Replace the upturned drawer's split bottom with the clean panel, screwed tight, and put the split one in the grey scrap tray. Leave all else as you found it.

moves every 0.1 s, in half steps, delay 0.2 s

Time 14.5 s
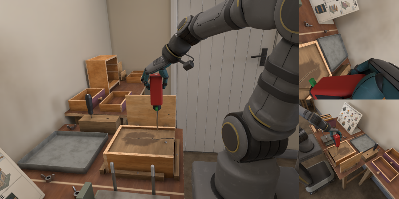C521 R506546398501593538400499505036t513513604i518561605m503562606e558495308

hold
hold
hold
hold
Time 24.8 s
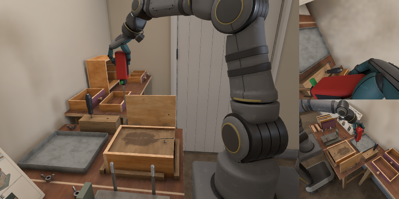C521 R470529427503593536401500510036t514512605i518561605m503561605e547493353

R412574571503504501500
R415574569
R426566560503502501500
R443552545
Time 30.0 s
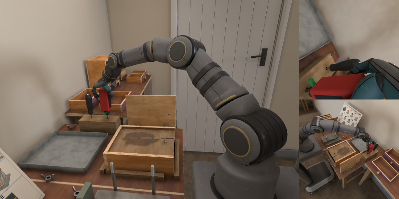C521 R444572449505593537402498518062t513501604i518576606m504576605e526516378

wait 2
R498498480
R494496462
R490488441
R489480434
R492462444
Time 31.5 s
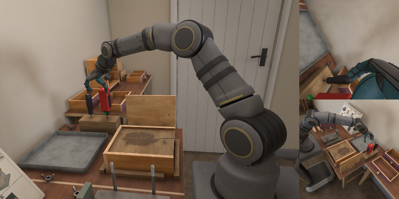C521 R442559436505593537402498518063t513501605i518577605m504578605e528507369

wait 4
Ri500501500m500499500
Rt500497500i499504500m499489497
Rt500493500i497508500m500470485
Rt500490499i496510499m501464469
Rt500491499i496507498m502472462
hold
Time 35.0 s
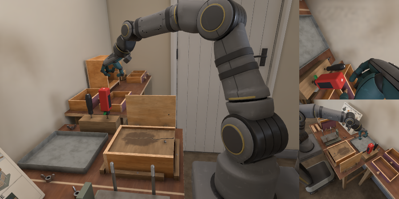C521 R462544433505593537402498518014t514521590i514559592m505536562e542496360

Rt500499500i500499500 B496529503
Rt501503500i500499500 B494541504
B494544504
Rt500502499i500497499 B495537503
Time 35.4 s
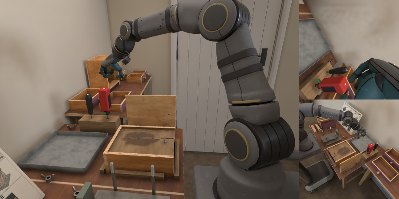C521 R462545426505593537402498517015t514519590i514557592m505536562e542496354

Rt501507498i502491497m500500498 B497522502
Rt500501500i500498500m500501500
Rt500505499i500496499m500500499
Rt500498501i499505502m500500501
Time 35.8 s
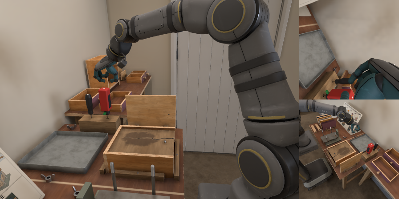C521 R461544410504592538401498517007t515524589i515552590m505536561e542496339

hold
hold
hold
R502502499
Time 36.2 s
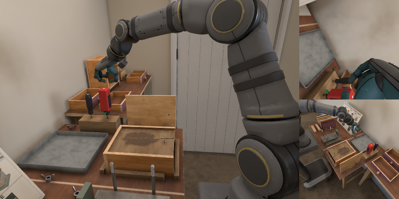C521 R461544411504593537401498517009t515524590i515555592m505537562e542496339

R519516493496498500500
R540536486491496501500
R567558480486494499500
R585574474482494501500
R594584471479492500500
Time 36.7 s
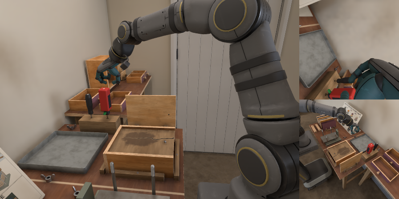C521 R463547411504593536401498516011t515523590i514556592m505537562e544496338

R598588469478492501500
R599588468477492500500
R599588468477492500500
R598588466477492500500
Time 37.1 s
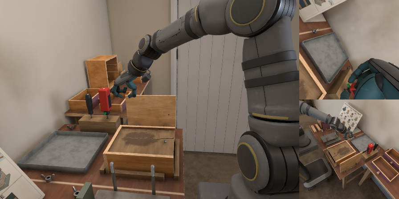C521 R478560406502597526401499512011t515523590i514556592m505537562e550493334

R597588467478492501500
R598588469478492501500
R596586470479492500500
R584574473481492499500
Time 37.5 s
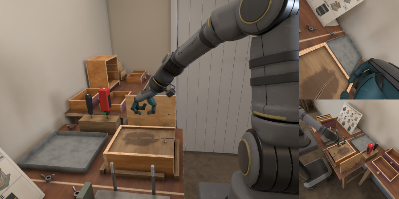C521 R495575400501599513400500507011t515523590i514556592m505537562e554493334

R563556478486494499500
R536534486490496499500
R517516493
hold
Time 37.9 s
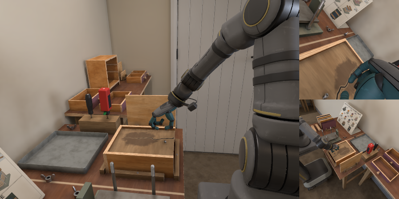C521 R510588395499600502400499503011t515523590i514556592m505537562e558494338

R500500500
hold
hold
R496514500
R495528499
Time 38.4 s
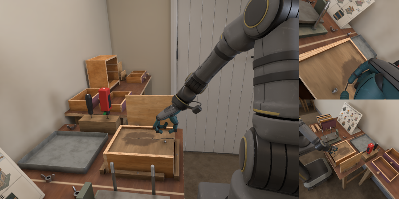C521 R512590394500600500400500502011t515523590i514556592m505537562e559495339

R494538497
R494536497
R496532498
R497526499
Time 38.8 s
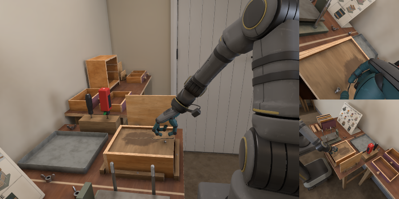C521 R512594394500600500400500502011t515523590i514556592m505537562e560496341

R497518499
hold
hold
R500500500
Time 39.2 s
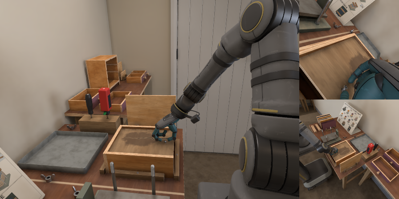C521 R511599393500600500400500502011t515523590i514556592m505537562e561498344

Rt500503500i500497500
Rt500505500i500495500
Ri501495500
Ri501495500
Ri501495500
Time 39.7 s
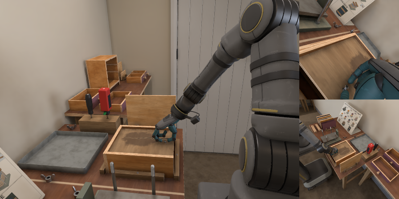C521 R511599393500600500400500502007t515525590i515554592m505537562e561498345

Rt500501500i500495500
Rt500502500i500495500
Rt500503500i500495499
Rt500499500i500499499
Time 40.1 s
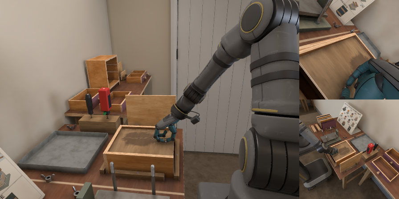C521 R511599393500600500400500502001t515528590i516548592m505537562e561498345

Rt500502499i500498498m500500499
Rm500500497
Rt501503498i501497499
Rm500500497
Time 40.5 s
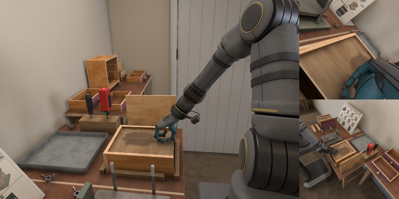C521 R511599393500600500400500502001t514528591i516546592m505537562e561498345

Rm500500497
Rt500503499i500497499
hold
hold
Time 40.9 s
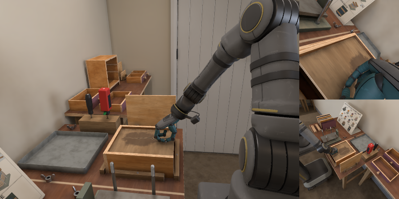C521 R511599393500600500400500502000t515528590i516545592m505537558e561498345

R498498501
R498496501
R498494501
R497492499
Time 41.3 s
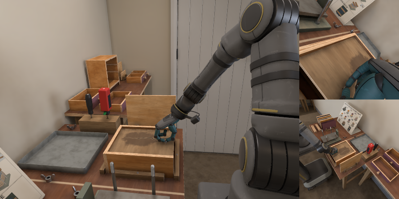C521 R511599393500600500400500502000t515528590i516545592m505537557e561498345

hold
hold
hold
hold
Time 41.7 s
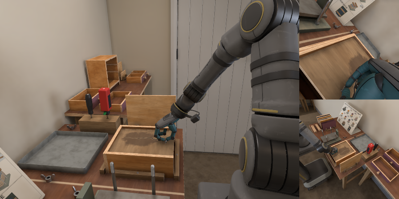C521 R511598393500600500400500502000t515529590i516545592m505537557e560497344

R501500502
R504500500
R509500499
R511498498e510500497
R509498499
R509500499
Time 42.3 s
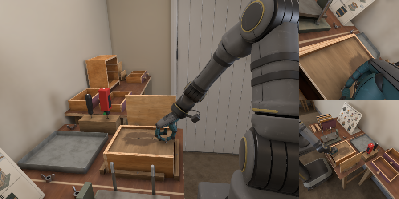C521 R512598393500600500400500502000t515529590i516545592m505537557e561497344

R506500499
hold
R502500499
hold
